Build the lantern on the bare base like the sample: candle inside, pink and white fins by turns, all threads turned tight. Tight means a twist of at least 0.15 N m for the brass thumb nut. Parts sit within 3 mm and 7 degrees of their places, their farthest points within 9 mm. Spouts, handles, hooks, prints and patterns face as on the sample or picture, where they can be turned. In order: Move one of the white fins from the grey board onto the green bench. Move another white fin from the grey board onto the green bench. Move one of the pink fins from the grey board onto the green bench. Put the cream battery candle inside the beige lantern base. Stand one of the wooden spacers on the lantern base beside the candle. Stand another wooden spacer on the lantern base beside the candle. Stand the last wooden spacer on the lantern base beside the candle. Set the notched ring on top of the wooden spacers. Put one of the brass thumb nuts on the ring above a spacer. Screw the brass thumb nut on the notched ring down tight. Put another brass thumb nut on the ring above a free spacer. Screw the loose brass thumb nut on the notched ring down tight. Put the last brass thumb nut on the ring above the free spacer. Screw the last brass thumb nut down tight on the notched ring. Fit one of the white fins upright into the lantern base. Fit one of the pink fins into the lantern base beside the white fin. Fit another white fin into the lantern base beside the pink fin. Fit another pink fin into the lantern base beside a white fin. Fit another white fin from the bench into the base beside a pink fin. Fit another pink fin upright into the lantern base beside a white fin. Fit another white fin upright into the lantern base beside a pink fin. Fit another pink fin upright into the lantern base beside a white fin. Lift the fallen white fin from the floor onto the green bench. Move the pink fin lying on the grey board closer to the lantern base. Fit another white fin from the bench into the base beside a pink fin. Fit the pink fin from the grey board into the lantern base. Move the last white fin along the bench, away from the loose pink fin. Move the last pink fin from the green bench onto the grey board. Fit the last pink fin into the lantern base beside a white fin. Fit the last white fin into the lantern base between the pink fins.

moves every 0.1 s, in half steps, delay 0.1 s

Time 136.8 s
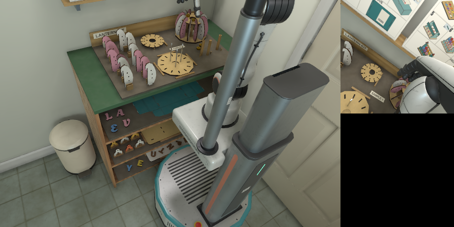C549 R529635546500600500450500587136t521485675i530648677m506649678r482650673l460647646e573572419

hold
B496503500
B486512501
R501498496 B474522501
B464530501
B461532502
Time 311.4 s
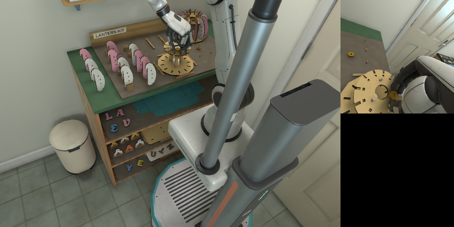C549 R518675517499600499600501505025t521544677i534590678m509589678r486557586l469557578e544565434

R502498499502394501500t501500500r499500503
R503498497502396501500r499500503
R503498497502398501500r500500503l500500502
R502496499503404503500r500500503
R502496499503414503500
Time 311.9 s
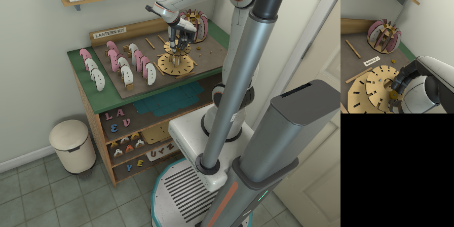C549 R519675517500600498552501585025t521544677i534590678m509590678r486557592l470556584e560559413

R502498499503426503500t500502500i499499500m500499500
R502500499503448503500t500505500i499495500m500496500r500500501
R504500501501468502500
R502500501501492502500t500505500i500495500m500496500
R502500501502514501500t500504500i500501500m500496500
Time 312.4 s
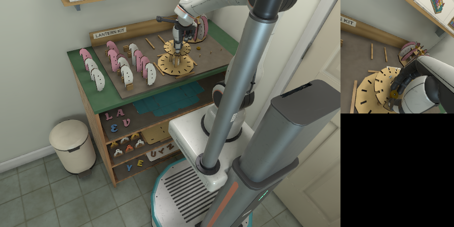C549 R519675517500600499503501600018t522547677i533587678m509586678r486557594l469556585e565558406

R501500498500540500500t500499500m500496501
R500500500500560500500t500502499i500497499m500500499
R500502500500578500500t500506498i499493499m500498499r500500498l501500498
R500500500498592499500t501512496i499492498m500497497r500500496l501500496
R499500502499598498500t502513496m499495498r500500496
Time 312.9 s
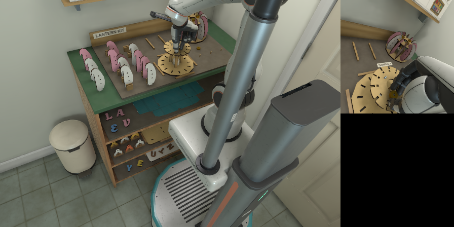C549 R519675517498600500552500586016t520548677i534586678m509585678r486557593l470556584e558559415

R499500502499604498500r500500496l501501496
R500500500497610497500r500500496l501501496
R500500500496610499500t503512497m500497499r500500496
R499502502496612499500r500501496l500501497
R502502501498612499500t504512497r500501496l500501497
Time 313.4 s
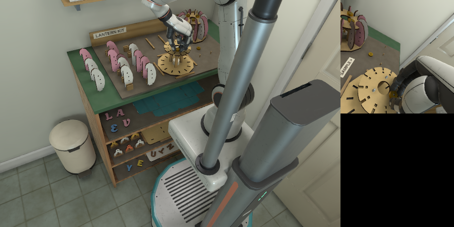C549 R518675517500600501600500503014t519549676i534585678m508583677r486557586l470557578e541568438

R502500501498608501500
R504500501498594501500t506512497m500498499r499501496l500501497
R504500501496572501500
R502502499498536501500
R503502497r500502498l500501498
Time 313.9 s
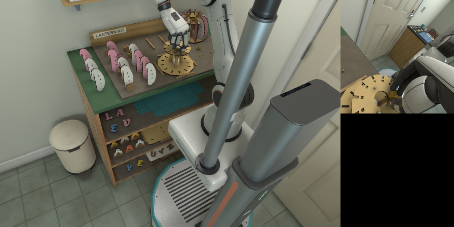C549 R518675518501600500571500429012t519550676i534584678m508583677r486558581l469559574e539576453

hold
hold
R502498499500500500500
Rt506511497r499502500
hold
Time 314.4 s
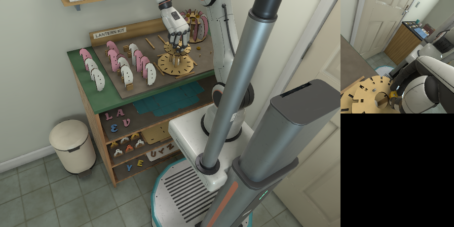C549 R518674518500600501570500429011t520551676i534584678m508583677r486561579l469560572e539576453

Rt504504499i499497499m500499500r500501501l501499501
R502498499500500500500t504504499r500499503l501498503
hold
Rr500498503l501499503
Rr500499502
Rr500499502l501500502
R502498499
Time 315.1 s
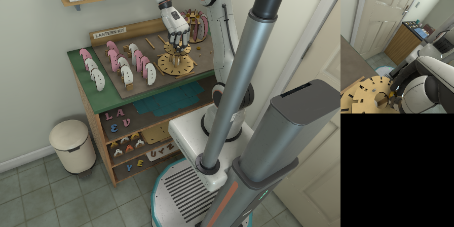C549 R518674518500600501570500429011t522551676i533584677m508583677r486559585l470558577e539576453

Rt502504499
hold
Rt501504499
Rt501502500i500499500
R501504496t500501500i500499500
R503506497498502501500t500499500i500501500m500501500
Rt500498500i500502500m500502500
Rt500498500i500503500m500503500
R501504496t500497500i500504500m500504500
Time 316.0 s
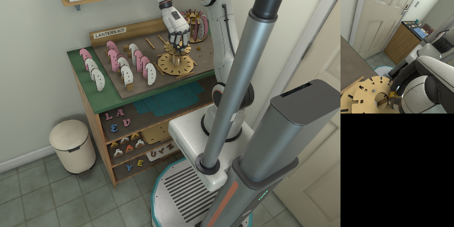C549 R518674518500600500569500428015t522549676i533585677m508584677r486559585l470558577e539576453

Rt501497500i500504500m500504500
Ri500504500
Rt501498499i500502500
Rt500500499i500499500
R502498499500494500500
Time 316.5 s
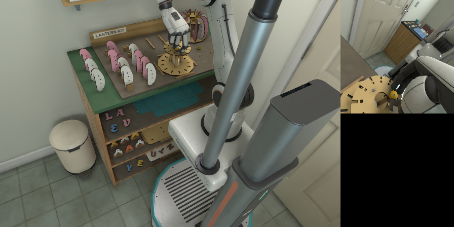C549 R518675518500600500569500428022t523545676i533589677m509588677r486559585l470558577e539576453

R502496499500482500500t499499501i500499501m500501501r500500503l500499502
R501494498500464500500t499498501i500501501r500501504
R501496498502446501500t499498501m500502501r500501504l500499502
R501498496502428501500i500501500r500500503l500500502
R503498497500412500500t499499500r500500503l500500502
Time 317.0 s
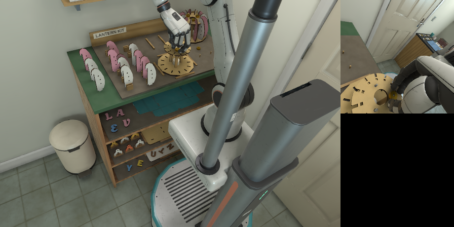C549 R518675518499600500592501461025t522544676i533589678m509590678r486559589l469556580e539572446

R502496499500404500500l501500502
R501496498502410501500r500499502l501500502
R501498496502424501500l501500502
R502498499502444499500r500499501l500500502
R502498499502464499500r500499502
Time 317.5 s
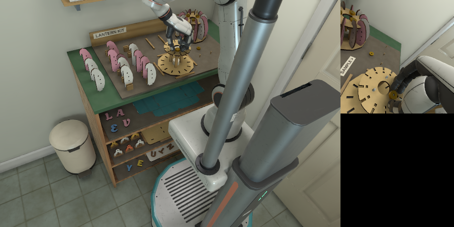C549 R518674517500600499594501534026t521543676i534590678m509590678r486558592l470556583e547563429

R501498498502482501500l500499502
Rr500499501l501499501
hold
hold
R504500501
R504504501500502500500t500502500i500497500m500497500
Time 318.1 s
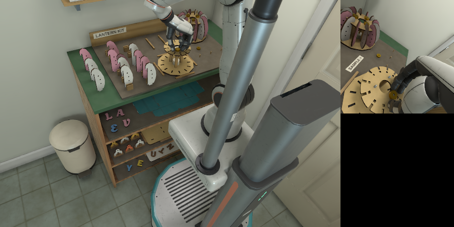C549 R518674517500600500591500542026t521543676i534590678m509590678r486557594l470555584e548562427

R502504499500504500500t500504500i500495500m500495500
R502502499i500495500
Rt500504500i500494500m500495500
Rt500499500i500499500m500495500
Rm500495500
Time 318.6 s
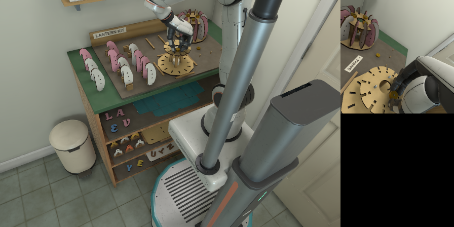C549 R519675517500600500592500540018t521545677i534585679m509584678r486557594l470555584e548563428

Rt500502499i500497499m500499499
Rt500508499i499494499m500499499r500500498l500500499
Rt501512497i499493498m500497498r500500496l501500496
R501500498500502500500t501513497i499493498m500495498r500500496
R501502498500506500500t502517495i498491497m500493497r500500496l501501496
R501504498500512500500t502517495i498490497m500493497r500500496l501501496
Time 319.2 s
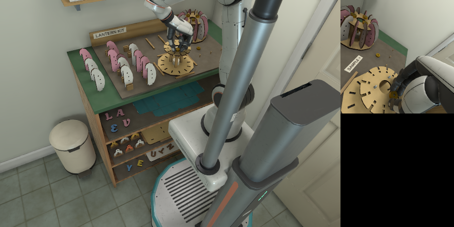C549 R519675517500600500592500539015t521547676i534584678m509583678r486557590l470555581e547563428

R501504498500522500500t502520494i498489496m500492496r500500496
R500506500500532500500t503522493i498488496m499491496r500501496l500501497
R502506501500538500500t503523492i497487495m499490495r499501496l500501497
R502506499498540499500t505523493i497488496r499501496l500501497
R502506499498540499500t506522493r499501496l500501497
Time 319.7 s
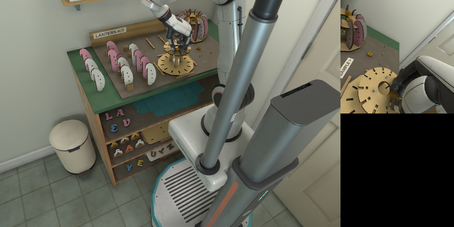C549 R518675518500600501599500514012t518548676i534582678m508582677r486558584l470557575e543566435

R503504497498540501500
R503504497499540502500
R503504497498538499500t510522493r500502498l500501499
R501504496498524499500
hold
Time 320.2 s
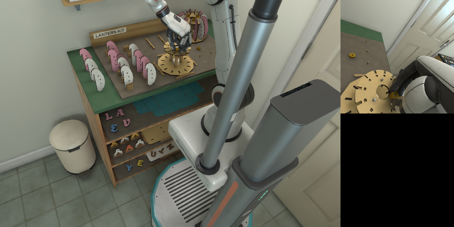C549 R518675518500600501598500481011t516549675i534580677m508583677r486559580l469559573e540570442

Rt513522493m500488495r500502499
hold
R503504495500504500500
R503504495500512500500
R503506497498522499500
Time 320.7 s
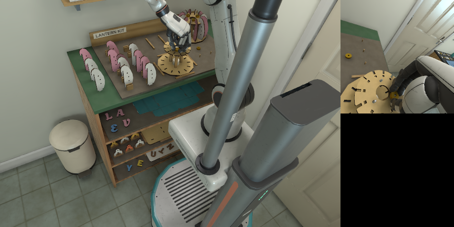C549 R518675518500600501598500478012t517548676i534580678m509583677r486561579l469559572e540570443

R503506497498526499500t513523493
R503506497500526500500
R503506495500516500500
hold
R503506495498504499500t515523492
